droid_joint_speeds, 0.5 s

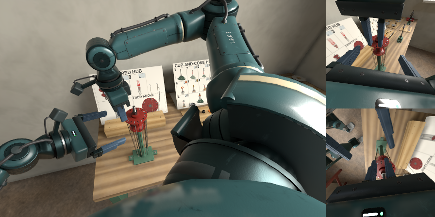R joints 121 60 -121 121 100 -81 -11, 380 -262 320, -1 -4 -100, 93 -38 1, 22. L joints 79 12 -98 93 -44 20 -75, 373 -209 314, -17 -92 -34, -94 25 -21, 110. Torso joints 486. Base. Head -55 43. Camera 77 -68 659, 42 -60 -68, -82 -57 0

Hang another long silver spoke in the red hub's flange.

[0.22, 0.11, 0.02, -0.16, 0.16, -0.24, 0.11, 0.80, 0.00, 0.00, 0.00, 0.00, 0.00, 0.00, 0.00, 0.00, -0.002, 0.000, 0.000, 0.000, 0.00, 0.00]
